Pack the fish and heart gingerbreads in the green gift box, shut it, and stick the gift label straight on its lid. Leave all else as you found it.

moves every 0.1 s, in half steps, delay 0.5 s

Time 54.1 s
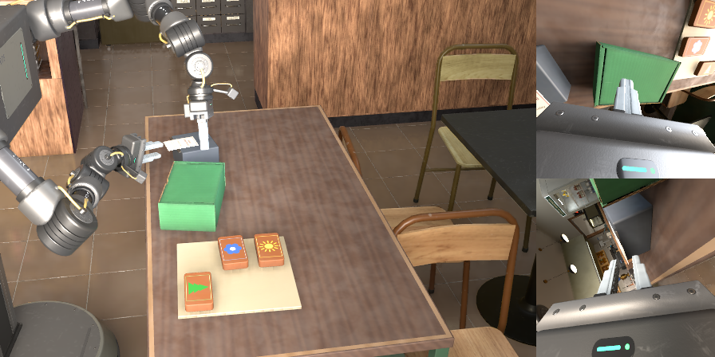C530 R426726672558523578476597490024e394712553 L462712644507594466495466406000e418631715

R523504531
R523498531
R519496528
R515496521
R508498509
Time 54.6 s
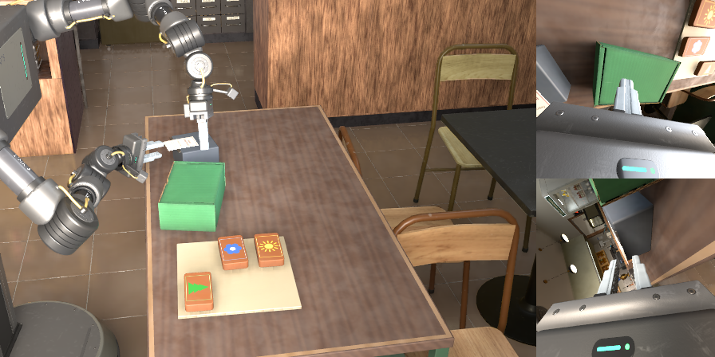C530 R428727674558522578476597490019e395712556 L461712644507594466495466406000e418631715

R502498503
hold
R500498500500498500484
hold
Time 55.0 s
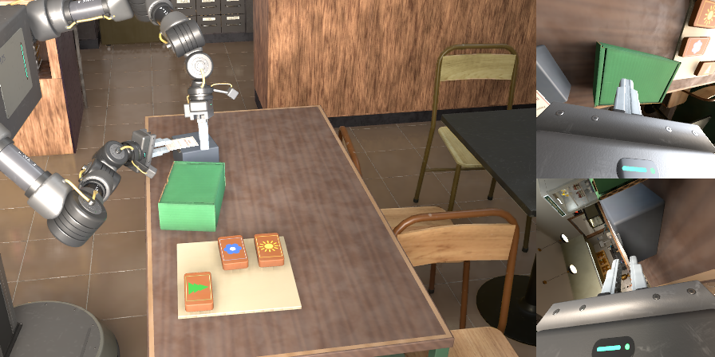C530 R433727681558523578476597490016e398711561 L462712644507594466495466406000e418631715

R500500500500500500500
hold
R500500500
hold
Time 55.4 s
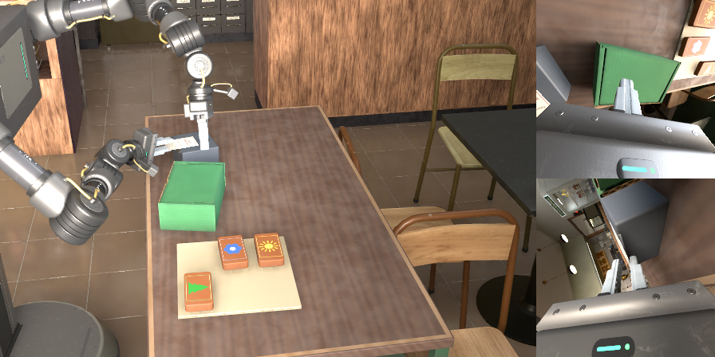C530 R433726681558523578476597490016e398710561 L462712644507594466495466406000e418631715

hold
R495490499e506494499
R490478494e509490495
R484464493e508488493
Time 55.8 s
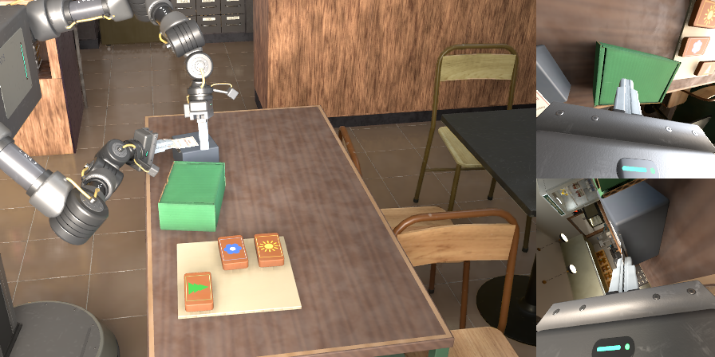C530 R433726681558522578476597490000e399710561 L462712644507594466495466406000e418631715

R485454490e508486490
R492446475500506500500e508482482
R500450453500510500500
R515468431501516502500
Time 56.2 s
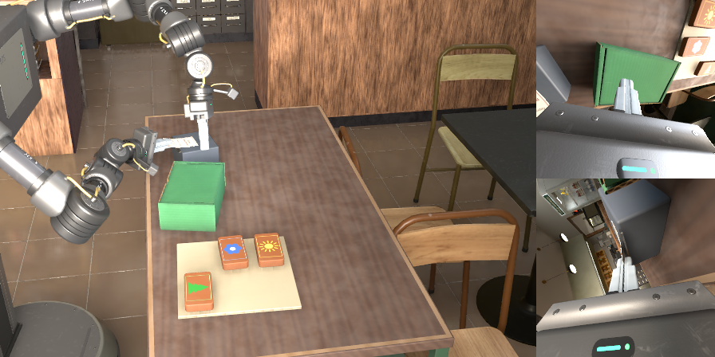C530 R432724680558523578476597490000e400709561 L462712644507594466495466406000e418631715

R531488410499522503500
R537498402499524503500e471496438
R539500401499526503500e470494441
R540500402499526503500e469494444
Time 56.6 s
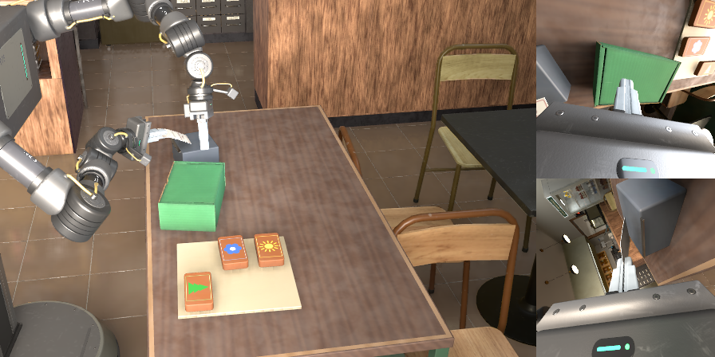C530 R430714675561523576475597491000e401705556 L462712644507594466495466406000e418631715

R538500403499526503500e469494446
R537500404499524503500e470490448
R536500407499524503500e473486451
R527500431501518502500e480488465
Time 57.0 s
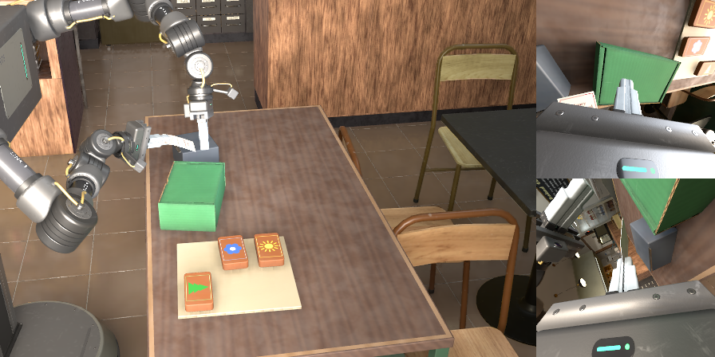C530 R436712657571524566472596495000e396705546 L462712644507594466495466406000e418631715

R517500458500512500500e489492481
R509500481e495498491
hold
hold
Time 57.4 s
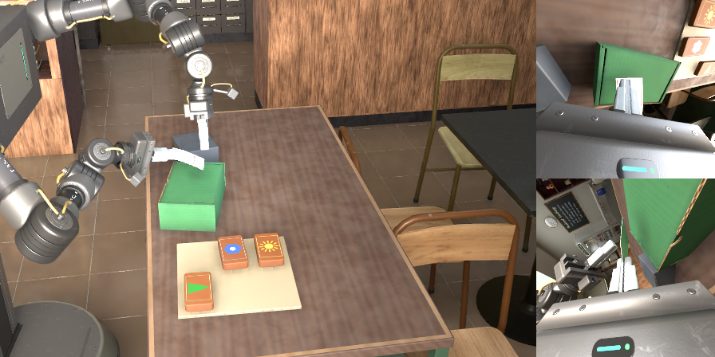C530 R445712633583527550469595500000e388701531 L462712644507594466495466406000e418631715

hold
R500512500 L500506484
R500524500 L501512467
R498528501 L501518451
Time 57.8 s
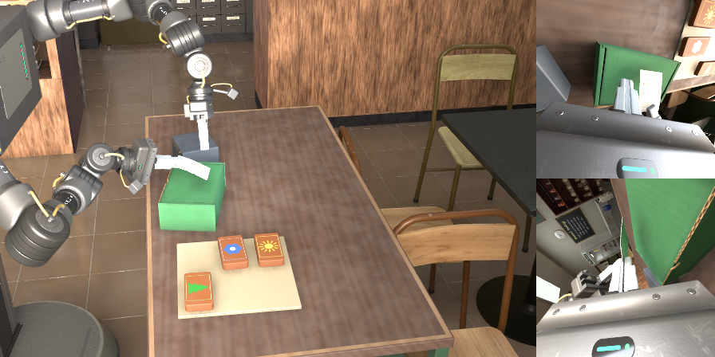C530 R448712627585527545469595502000e387700529 L462712644507594466495466406000e418631715

R498528501 L502520441
R497526502 L501522439500502500500
R496524500 L502522443
R496520500 L502526460
R496518500 L500530477
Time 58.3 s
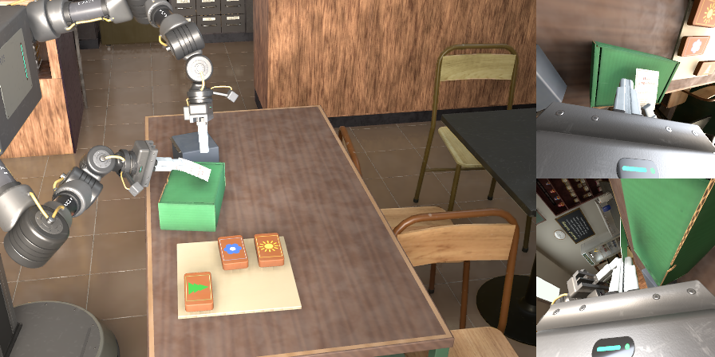C530 R448715627585527545469595502000e385703529 L462713639507594466495466406000e419633709

L499528491
L499524498
R500500500 L501522502
L501520502
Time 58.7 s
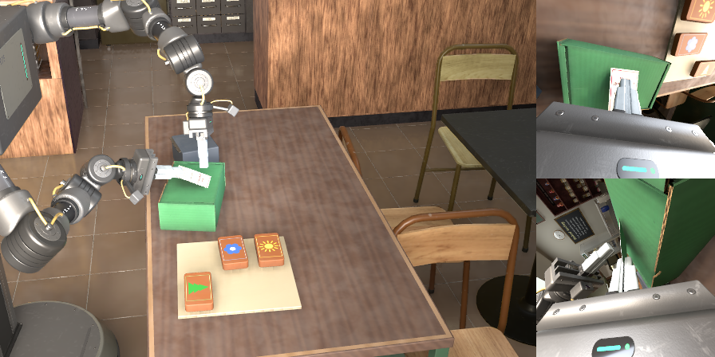C530 R447720627585527545469595502000e383706530 L462718628506594466494466406000e418637698

hold
hold
R500500500500502500510 L500506500
R500500500500502500508
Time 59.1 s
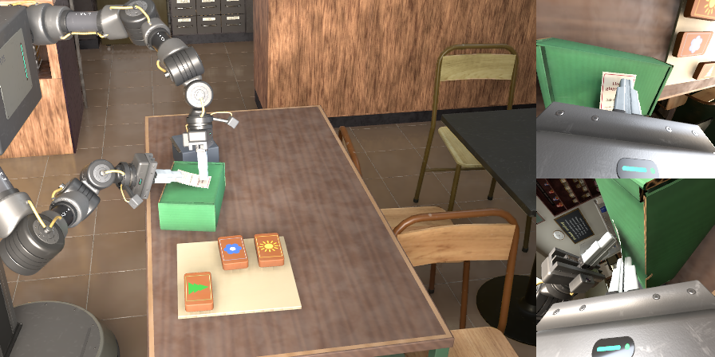C530 R447723628585527545469595502000e382707530 L462724625506594466494466406000e418642695

R500500500500500500500
hold
R497498499
R488494500
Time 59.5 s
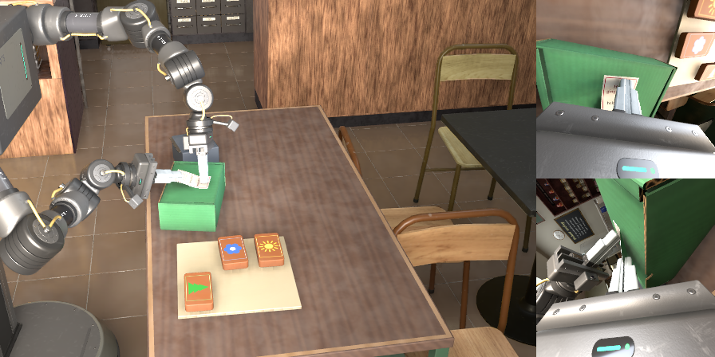C530 R447723627585527545469595502000e382708531 L462726625506594465494466406000e418643695

R475490501500500500540
R459486496500500500540
R444482487500500500540e463530501
R437476467500500500534e451524484
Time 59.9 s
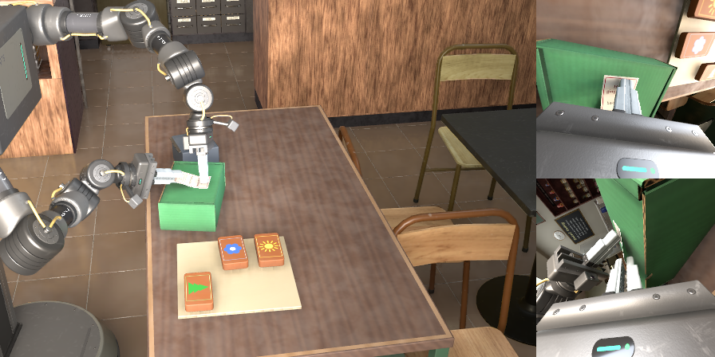C530 R447723628585527545469595502007e382708531 L462726625506594465494466406000e418643695

R438476453e441514470 L500504500
R451480457e446510471 L500494500
R469486472e445516481 L497484499
R488494488e458516492 L485480502
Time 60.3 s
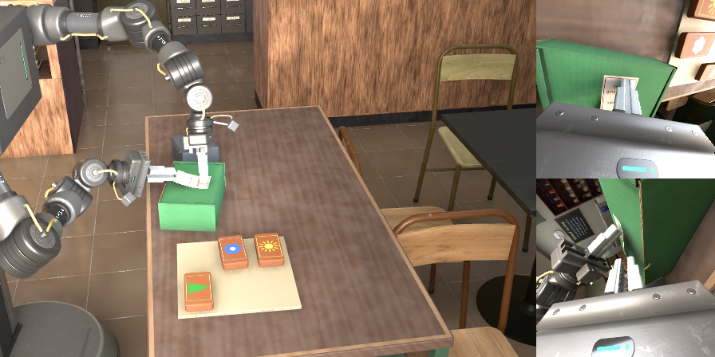C530 R439720627585527545469595502023e377712531 L462726625506594465494466406000e418643695

Re483506498 L471486503
R500500500 L467498503
L469510502
L480520502
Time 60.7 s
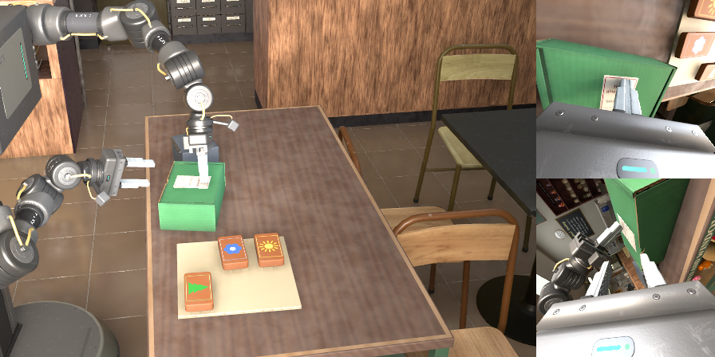C530 R428716619585527545469595502050e368714526 L462725625506594466494466406000e418642695

L494522501
L498516501
hold
hold
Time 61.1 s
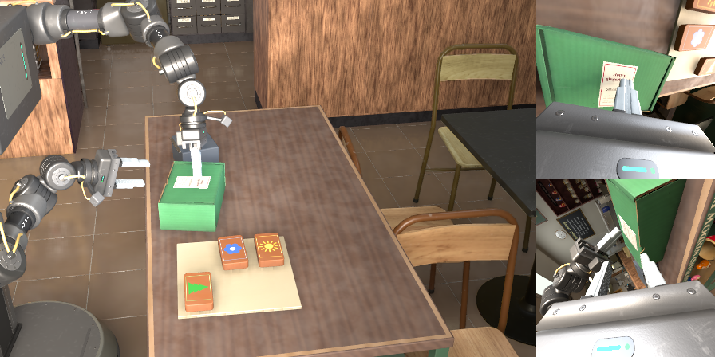C530 R426715617585527545469595502050e363716525 L456723625506594466494466406000e419640699

L500504500
L500494500
L497484499
L484480500
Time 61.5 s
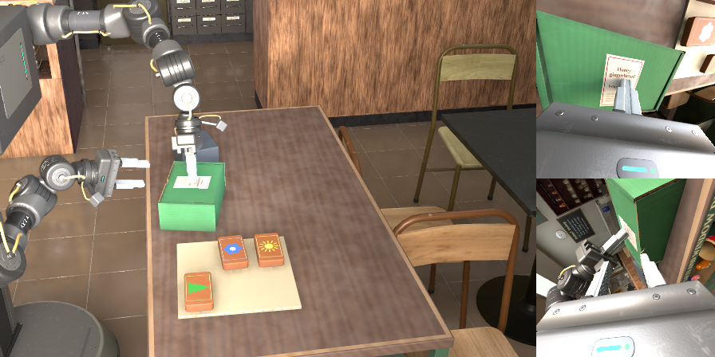C530 R426715617585527545469595502050e363716525 L455726625506594465494466406000e419642700

L471486503
L467498503
L469510502
L479520500
L493522500
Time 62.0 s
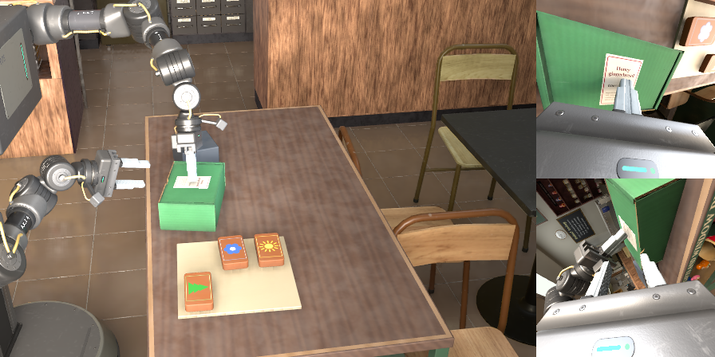C530 R427715617585527545469595502050e363716525 L454724625506594466494466406000e419640701

L498516501
hold
hold
hold
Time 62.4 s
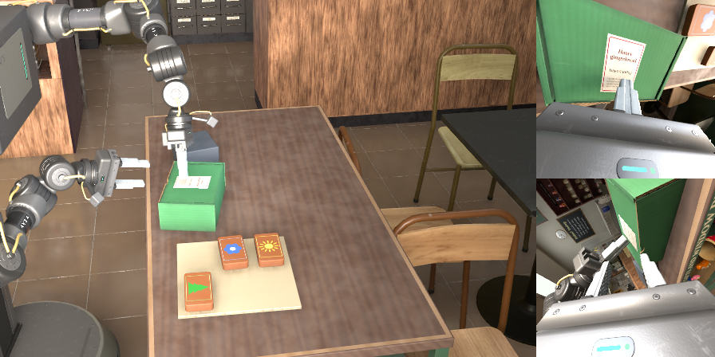C530 R426715617585527545469595502050e363716525 L448724626506594466494466406000e419641704

L500506500
L500504500
L501488502
L500468507500500500540e498474508
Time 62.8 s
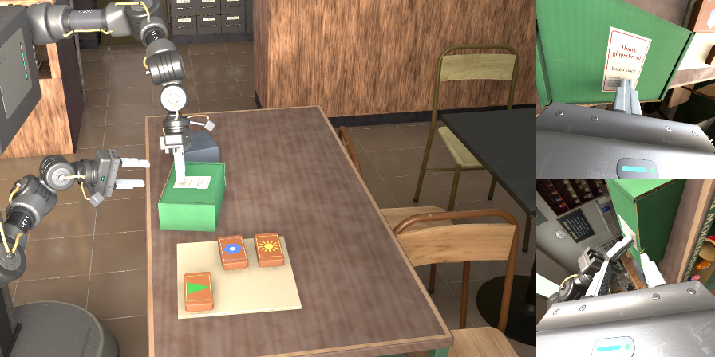C530 R426715617585527545469595502050e363716525 L447726626506594465494466406000e420641704

L498448532501498497540e497454534
L494436561501498495540
L491434584503498494540
L491442596504498491531
L491444596504496491500
R500500500 L492450588505496493500
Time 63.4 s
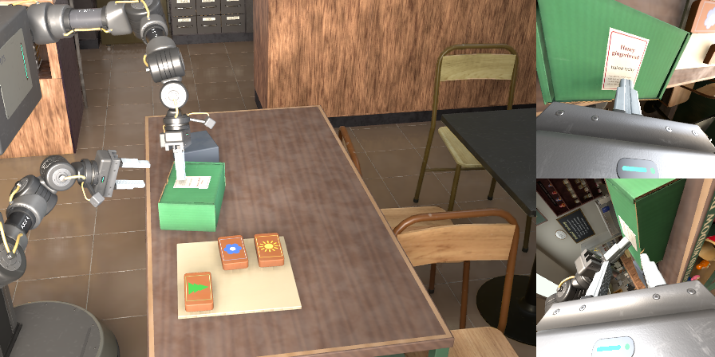C530 R427715617585527545469595502050e363716525 L447722627507594466494466406000e419636707

L493462567503498494500e477462560
L495474547502500496500e481470539
L499488522e491488517
L501496506e499500503
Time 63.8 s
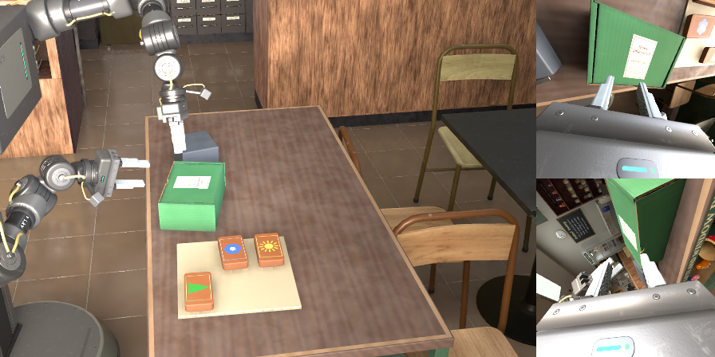C530 R426715617585527545469595502050e363716525 L445708645513594468494468405050e416625727

hold
hold
hold
hold
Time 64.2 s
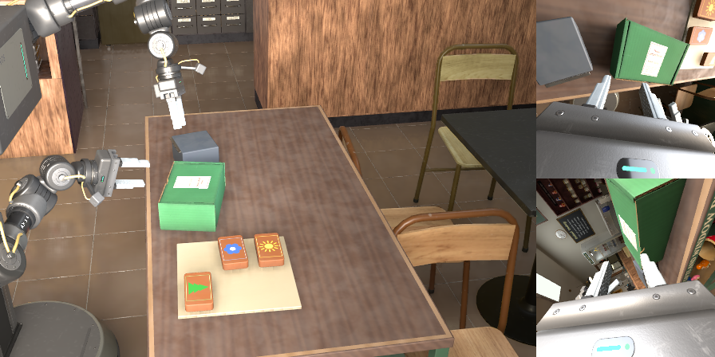C530 R426715617585527545469595502050e363716525 L444701659518594470494470405050e413619736

hold
hold
hold
hold
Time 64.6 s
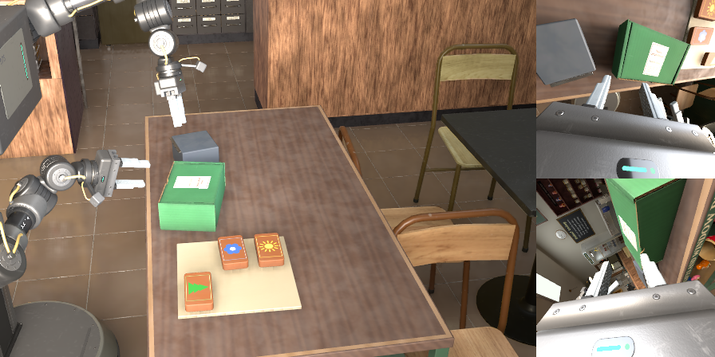C530 R427715617585527545469595502050e363716525 L444701659518594470494471405050e413620736

hold
hold
hold
hold
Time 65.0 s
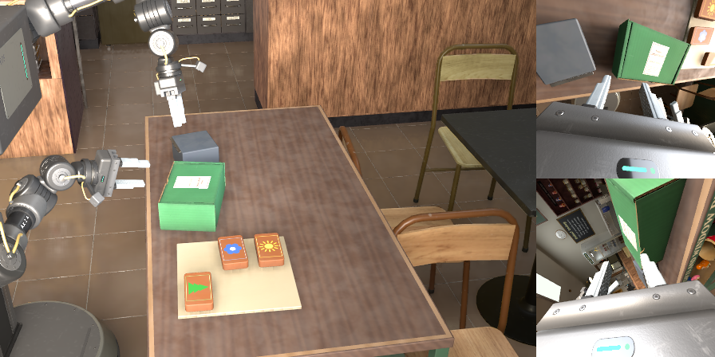C530 R427715617585527545469595502050e362716525 L444701659517594470494471405050e413620736

hold
hold
hold
hold
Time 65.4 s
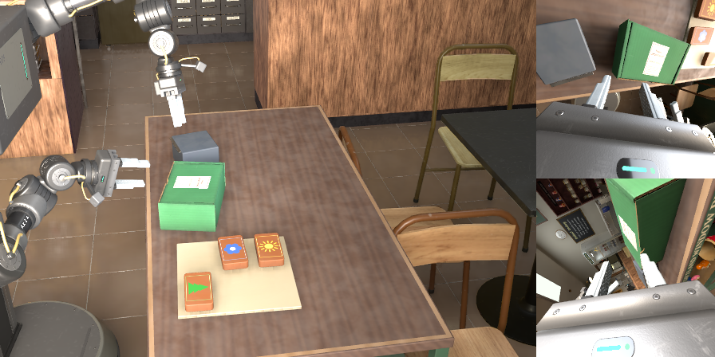C530 R426715617585527545469595502050e362716525 L444701659518594470494471405050e413620736

done
